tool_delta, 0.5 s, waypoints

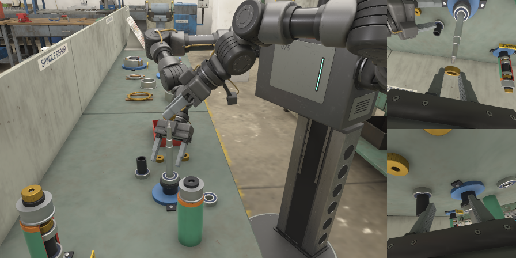R -75 474 747, -24 71 -67, 94 0 -33, 71. L -54 276 658, -71 70 7, -10 0 -100, 30. Base. Camera 1353, 1 44 90, 100 -2 0

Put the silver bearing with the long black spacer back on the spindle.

R534446506531500532500 L502499502500500500470 B500500500
